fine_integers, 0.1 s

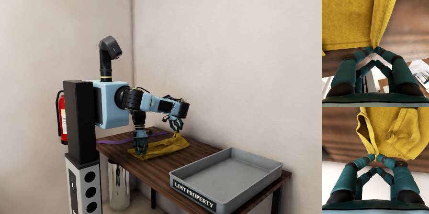R 551 -58 129, 33 -21 -92, 7 98 -20, 0, tips 18 -7 131, 19 9 131, -19 9 131, -19 -3 131. L 221 -76 54, -14 -27 -95, 5 -96 26, 0, tips 18 5 132, 19 -11 132, -19 -6 132, -19 5 132. Base. Camera -483 -1104 562, 63 75 -18, 77 -64 0
55149,-5796,12855,524,27785,-2990,0,1848,-711,13131,1857,856,13110,-1857,855,13078,-1857,-296,13051,22134,-7608,5365,28657,381,-2086,0,1841,490,13227,1857,-1106,13171,-1857,-563,13203,-1857,542,13209,0,0,0

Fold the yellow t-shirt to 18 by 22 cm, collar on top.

55164,-3425,12136,595,27624,-3408,0,1847,253,12680,1857,-372,12593,-1857,-185,12649,-1857,686,12529,22140,-6744,5081,28304,327,-2046,1,1850,-559,12704,1857,277,12615,-1857,784,12571,-1857,-802,12580,-4,-7,-3
